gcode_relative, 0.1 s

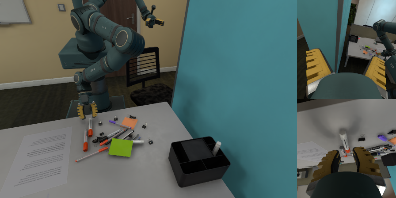R 29 -480 54, 6 -62 -78, 100 9 0, 33. L 511 63 404, 15 -97 -17, -99 -16 2, 87. Camera 185 -1090 570, 20 79 -58, 97 -22 4

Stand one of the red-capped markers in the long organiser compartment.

T1 G91 G1 X0.0 Y0.0 Z0.0 A0.0 B0.0 C0.0 S30.9
